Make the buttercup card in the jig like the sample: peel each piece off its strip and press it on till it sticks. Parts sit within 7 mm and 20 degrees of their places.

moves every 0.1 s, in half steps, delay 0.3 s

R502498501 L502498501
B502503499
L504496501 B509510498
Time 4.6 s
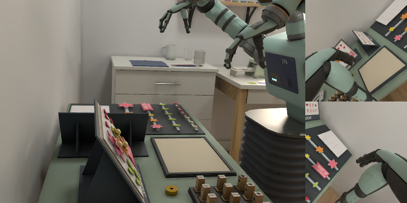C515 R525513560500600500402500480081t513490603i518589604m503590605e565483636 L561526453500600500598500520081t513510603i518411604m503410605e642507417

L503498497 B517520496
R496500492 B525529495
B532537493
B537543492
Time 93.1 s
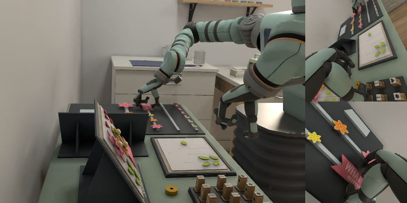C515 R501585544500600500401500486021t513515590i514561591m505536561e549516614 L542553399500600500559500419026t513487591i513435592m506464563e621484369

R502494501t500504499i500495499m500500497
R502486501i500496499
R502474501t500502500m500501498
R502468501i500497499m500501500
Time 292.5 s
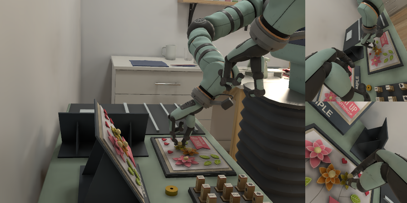C515 R523579451501600500400501495000t513530604i513548605m506538552e543512524 L542533398500600500559500419026t513487591i513435592m506464563e623471367

Rt501507498i501493498
Rt500502499i500498499
Rt500499500i500501500
Rt500499500i500501500
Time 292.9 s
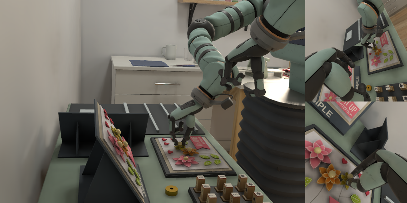C515 R523579451501600499400501495000t513530604i513548605m506538552e543512524 L542533398500600500559500419026t513487591i513435592m506464563e623471367

Rt500498500i500501500
Rt500497500i500502499
Rt500496500
Rt500495501i499502500
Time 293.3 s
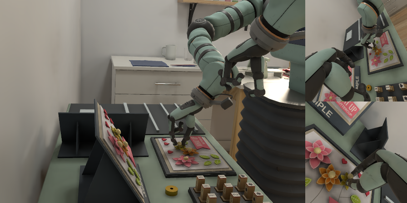C515 R523579451501600499400501495003t513529604i513550606m506538552e543512524 L542533398500600500559500419026t513487591i513435592m506464563e623471367

R503500503i500501500
Rt501495501
Rt500494501
R503492503
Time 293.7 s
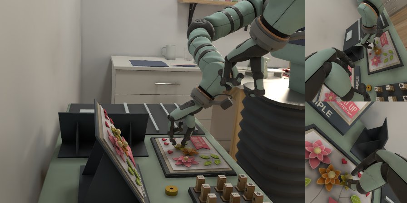C515 R523579451501600499400501495005t513528604i513553605m506538552e543512524 L542533398500600500559500419026t513487591i513435592m506464563e623471367

R503486503
Rt500499500m500500502e497490497
Rt500502500i500501500m500497504
Rm500500505
Rm500498505
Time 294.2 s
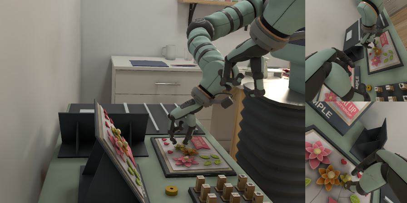C515 R523578451501600499400501495010t513523605i513553605m506538552e543512525 L542533398500600500559500419026t513487591i513435592m506464563e623471367

Rt500503500i500499501m499501507
Rt500505500i500497501
Rt500505500i500496500
R503496503t500505500i501494500m500500501
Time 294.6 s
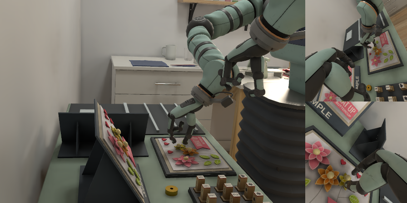C515 R523578451501600499400501495007t513525605i513554605m506536558e542511524 L542533398500600500559500419026t513487591i513435592m506464563e623471367

Rt500505500i501494500
Rt499505500i500494500
Rt499505500i500494499
Rt500503500i500496499
